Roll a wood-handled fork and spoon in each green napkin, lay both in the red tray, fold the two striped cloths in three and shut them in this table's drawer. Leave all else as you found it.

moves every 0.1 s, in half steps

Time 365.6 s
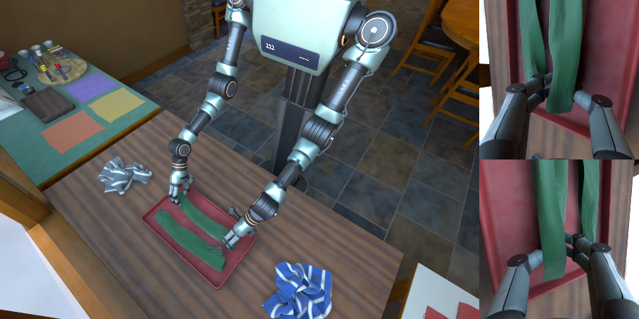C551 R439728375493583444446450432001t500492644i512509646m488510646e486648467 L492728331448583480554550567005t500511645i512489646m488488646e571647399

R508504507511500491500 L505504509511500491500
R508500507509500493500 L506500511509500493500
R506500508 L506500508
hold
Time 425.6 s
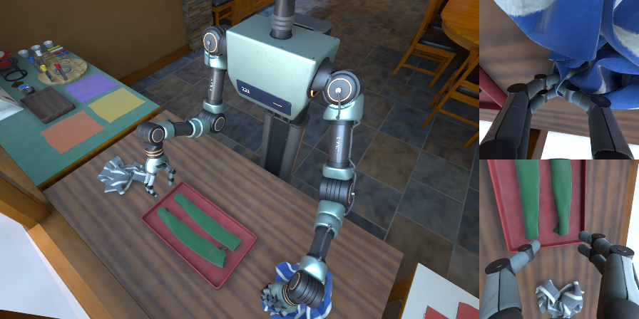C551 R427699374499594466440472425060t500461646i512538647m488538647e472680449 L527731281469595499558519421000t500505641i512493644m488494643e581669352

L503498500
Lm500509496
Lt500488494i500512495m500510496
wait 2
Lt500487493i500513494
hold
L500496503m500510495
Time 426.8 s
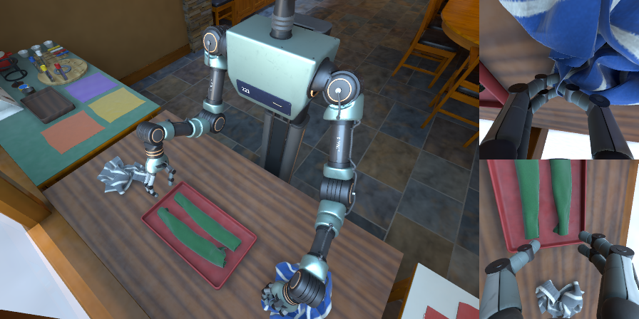C551 R427699374499594466440472425060t500461646i512538647m488538647e472680449 L527729281469595499558519421000t500504642i512493645m488495644e582670352

L502472506
L502472506
L502472506500496500500
L503470508501494502500
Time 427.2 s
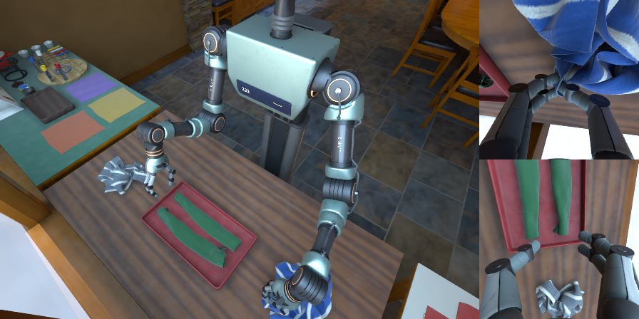C551 R427699374499594466440472425060t500461646i512538647m488538647e472680449 L527724282469595499559518421000t500504642i512493645m488495644e584669352

L505466506501492502500
L504462505501492502500
L505460506501492502500
L505460506501492502500
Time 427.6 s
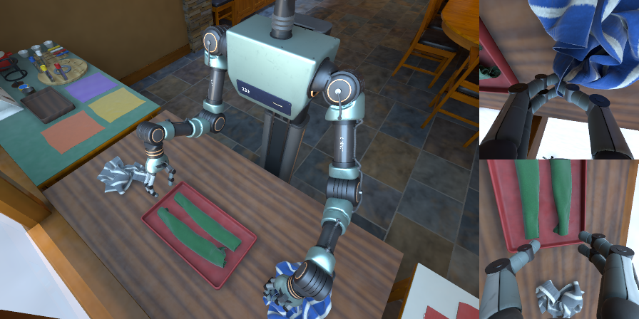C551 R427699374499594466440472425060t500461646i512538647m488538647e472680449 L528717283468595498563520425000t500504642i512493645m488495644e588669352

L506460508501492502500
L505460506501492502500
L504472505
hold
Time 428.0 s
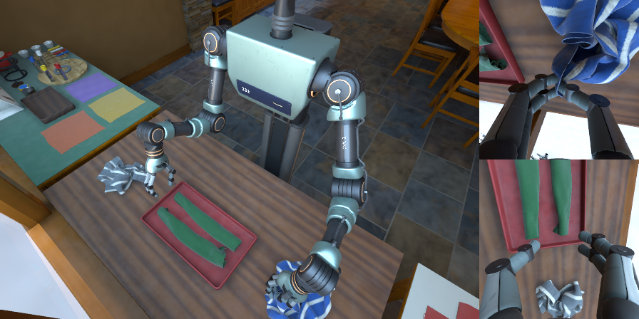C551 R427699374499594466440472425060t500461646i512538647m488538647e472680449 L529710284467594497567521428000t500504642i512493645m488495644e591668352

hold
hold
hold
hold
L501476507502486506500
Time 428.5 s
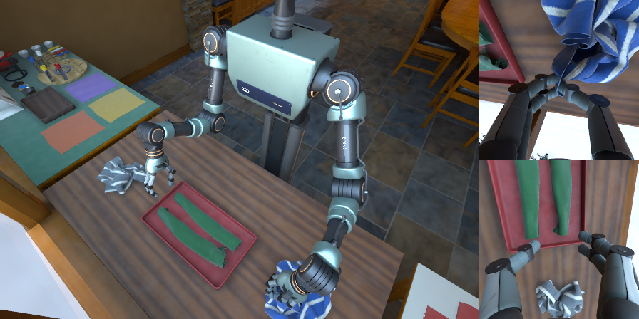C551 R427699374499594466440472425060t500461646i512538647m488538647e472680449 L529710284467594497567521428000t500504642i512493645m488495644e591668351

L501456512503470510500
L503446513503464513500
L502448516505464513500
L500450516505464513500
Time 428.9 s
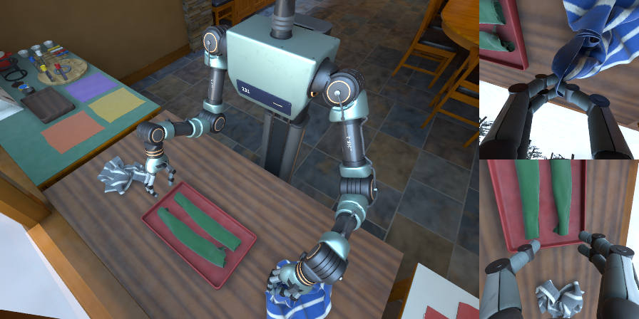C551 R427699374499594466440472425060t500461646i512538647m488538647e472680449 L529700286461592491579529446000t500504642i512493645m488496644e599666352

L498450517505462513500
L498452520505462513500
L498454520504464515500
L498456520506464518500
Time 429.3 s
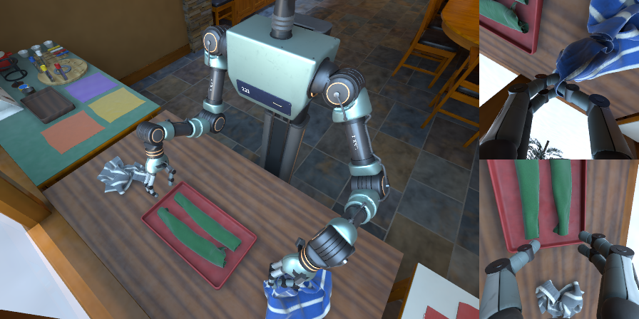C551 R427699374499594466440472425060t500461646i512538647m488538647e472680449 L529691289456588483587538469000t500504642i512493645m488496644e608663353

L497458522509466518500
L496458524510466520500
L496462524510466520500
L494464525510466520500
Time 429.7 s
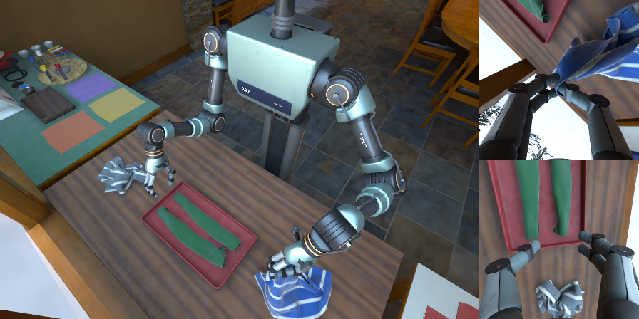C551 R427699374499594466440472425060t500461646i512538647m488538647e472680449 L528682293449583477586551494000t500504642i512493645m488496644e617658353

L493462526510466520500t500487493
L493464526510466520500
L491466525510468520500
L492470522512470519500
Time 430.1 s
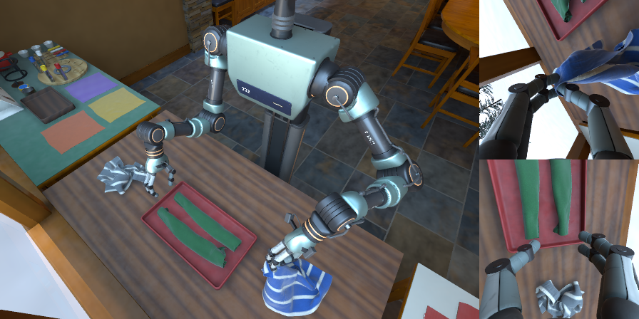C551 R427699374499594466440472425060t500461646i512538647m488538647e472680449 L526676297445578471578561515000t500504642i512493645m488496644e625651353

L492470522512474519500
L490472520514476517500
L490472520515476519500
L490474520513476520500
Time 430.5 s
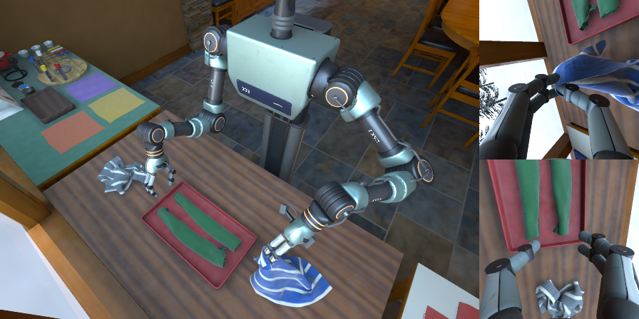C551 R427699374499594466440472425060t500461646i512538647m488538647e472680449 L524670301441573466563568537000t500504642i512493645m488496644e629646352

L492474519512478519500
L491476517512478519500
L491480517514478517500
L493486513509486511500
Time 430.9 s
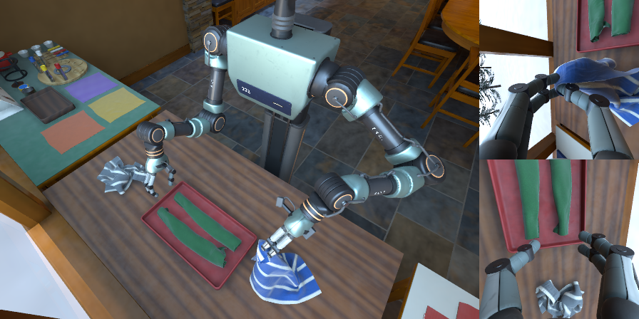C551 R427699374499594466440472425060t500461646i512538647m488538647e472680449 L522665304437568463547572552000t500504642i512493645m488496644e632641352

L498492507504494505500
hold
hold
hold
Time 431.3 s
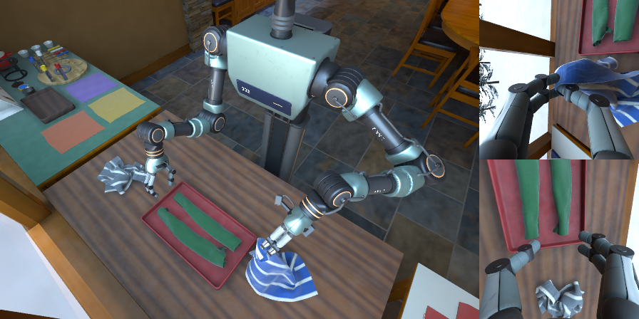C551 R427699374499594466440472425060t500461646i512538647m488538647e472680449 L521665304436567462544572555000t500504642i512493645m488496644e632641352

hold
hold
L502498503
hold
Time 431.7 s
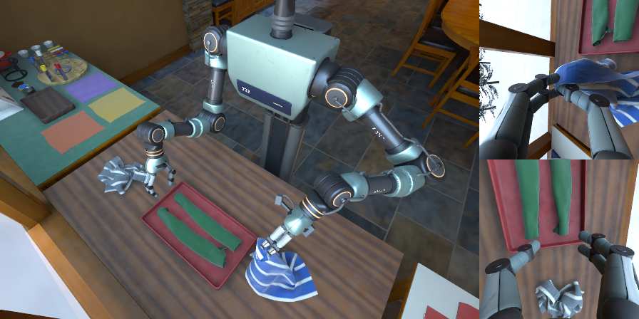C551 R427699374499594466440472425060t500461646i512538647m488538647e472680449 L521665304437567462544572555000t500504642i512493645m488496644e632640352

hold
hold
hold
hold
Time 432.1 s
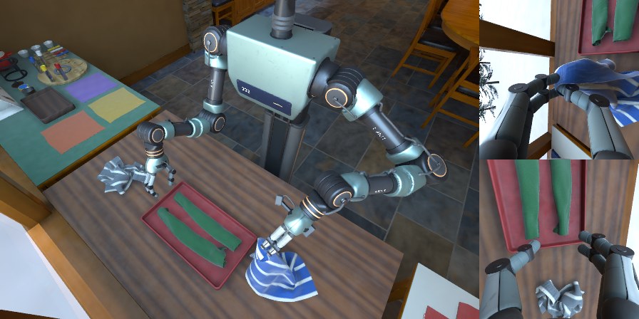C551 R427699374499594466440472425060t500461646i512538647m488538647e472680449 L522665304437567462544572555000t500504642i512493645m488496644e633640352

hold
hold
R500490503e499492498 L500490503e496502501
R500480503e499482498 L500480503e496490501
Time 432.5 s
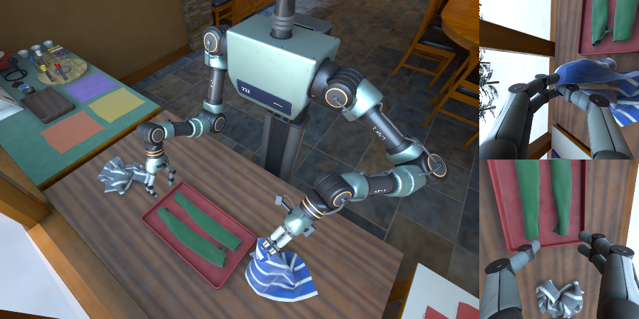C551 R427699374499594466440472425060t500461646i512538647m488538647e472680449 L521664304436567462544572555000t500504642i512493645m488496644e632640352

R500466503e499468498 L501466504e497474502
R500456503e499458498 L502456503e500460500
R500446503e498452494 L502444503e500450497
R500444503e498454494 L502442503e499450496
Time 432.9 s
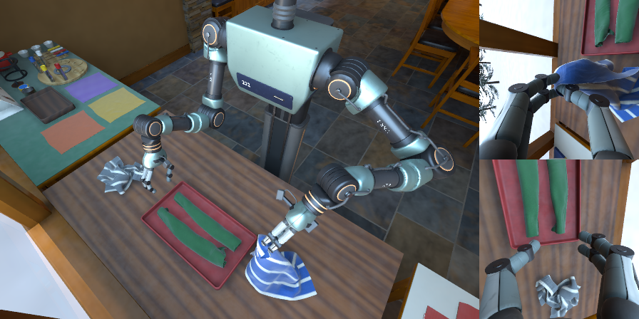C551 R427690374499594466440472425060t500461646i512538647m488538647e472672449 L522656304437568462544571555000t500504642i512493645m488496644e633631351

R500448503e499454496 L501446504e499454498
R501456504e499456498 L501454504e498462501
R501458504e500456500 L501456502e498462501
R500456503e499456498 L502454503e498462501
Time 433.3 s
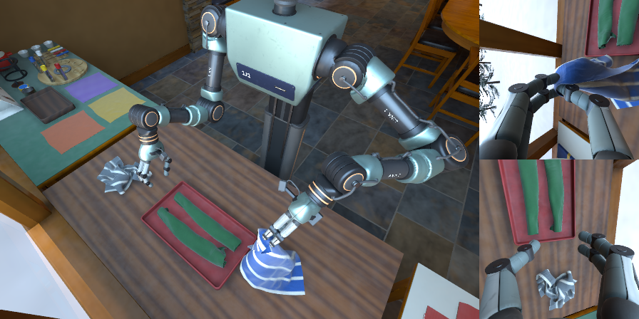C551 R427680374499594466440472425060t500461646i512538647m488538647e472663449 L521646304437568462544571555000t500504642i512493645m488496644e633621351

R500456503e499456498 L502454503e498460501
R500456503e499456498 L501454504e498462501
R500456503e499456498 L501454504e498462501
R500454503e499456496 L501454504e498462501
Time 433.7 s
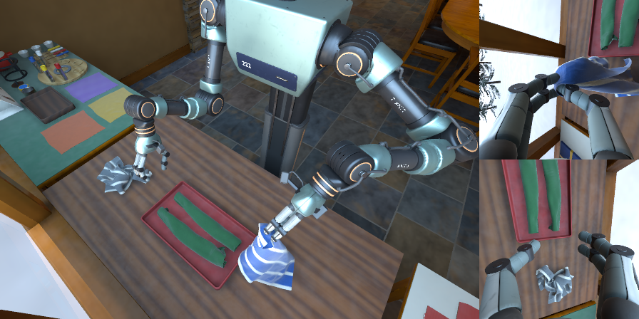C551 R427671374499594466440472425060t500461646i512538647m488538647e472654449 L521637304437568462544571555000t500504642i512493645m488496644e633612351

R500456503e500456497 L502456503e498462501
R500454503e500456497 L501454502e498460501
R501456504e499456498 L502454503e498462501
R500456503e499456498 L501454504e497464502
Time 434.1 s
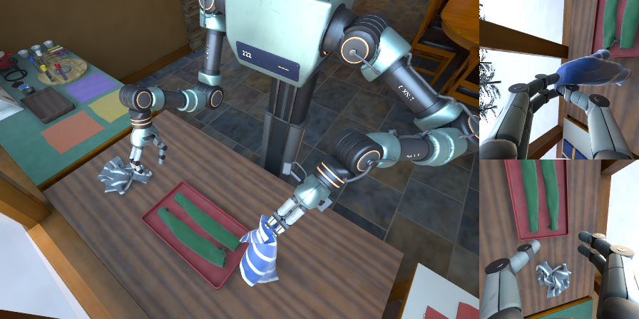C551 R427663374499594466440472425060t500461646i512538647m488538647e472645449 L522629304437568462544571555000t500504642i512493645m488496644e633603351

R500464503e501456502 L501462504e497470505
R500474503e502464503 L501472504e496480508
R501488504e501480502
hold
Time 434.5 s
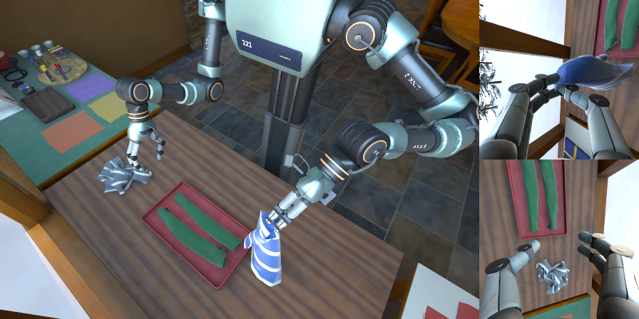C551 R427657374499594466440472425060t500461646i512538647m488538647e472638449 L522622304437567462544572554000t500504642i512493645m488496644e633598352

L501496502
hold
hold
R500496503
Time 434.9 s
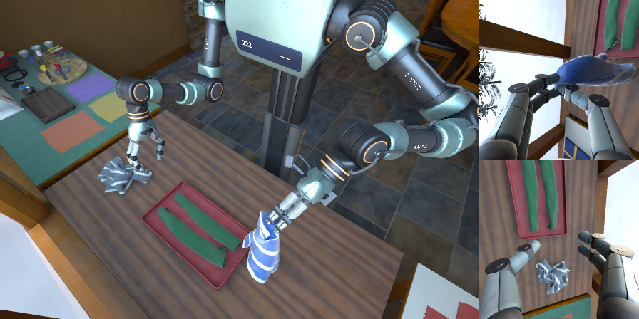C551 R427657374499594466440472425060t500461646i512538647m488538647e472638449 L522622304437568462544571555000t500504642i512493645m488496644e633598352

hold
hold
hold
L501498504
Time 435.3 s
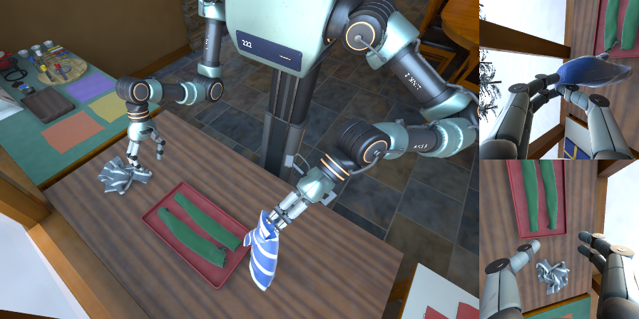C551 R427657374499594466440472425060t500461646i512538647m488538647e472638449 L522622304437567462544572555000t500504642i512493645m488496644e633597352

hold
hold
hold
hold
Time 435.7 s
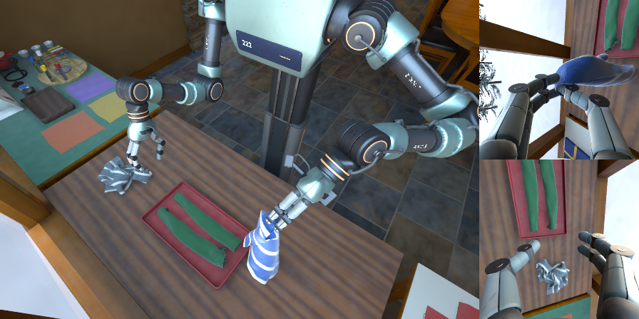C551 R427657374499594466440472425060t500461646i512538647m488538647e472638449 L522622304436567462544572555000t500504642i512493645m488496644e633598352

hold
hold
hold
hold
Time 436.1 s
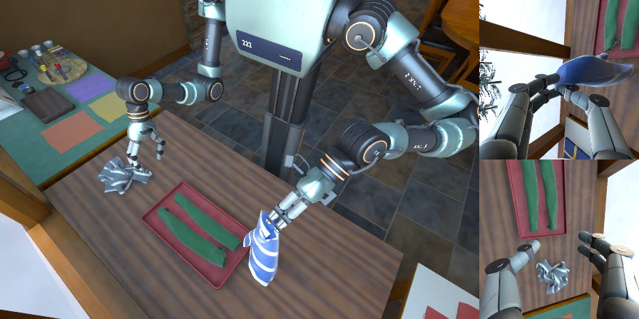C551 R427657374499594466440472425060t500461646i512538647m488538647e472638449 L522622304437567462544572555000t500504642i512493645m488496644e633598352

hold
hold
hold
hold
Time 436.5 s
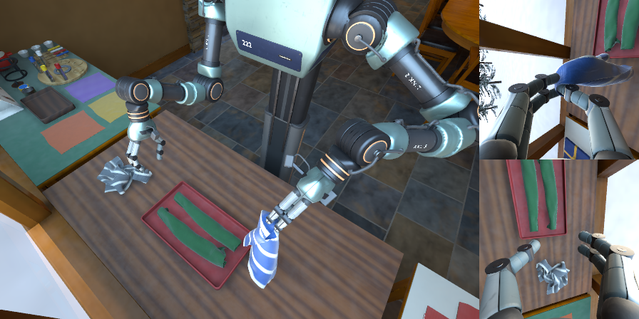C551 R427657374499594466440472425060t500461646i512538647m488538647e472638449 L522622304437567462544572555000t500504642i512493645m488496644e633597352

hold
hold
hold
hold
